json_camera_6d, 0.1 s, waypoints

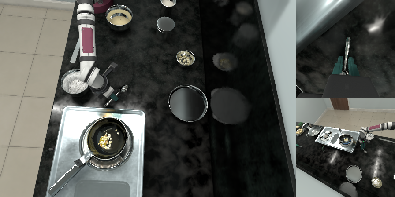R -146 -7 907, 16 28 95, -74 -60 31, 13. Camera 862, 9 -38 -92
{"arm": {"position": [-0.146, -0.007, 0.907], "rotation": [-0.654, 0.749, -0.110, -0.739, -0.600, 0.305], "gripper": 0.013}}

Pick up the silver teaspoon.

{"arm": {"position": [-0.146, -0.008, 0.906], "rotation": [-0.652, 0.750, -0.114, -0.741, -0.598, 0.304], "gripper": 0.000}}
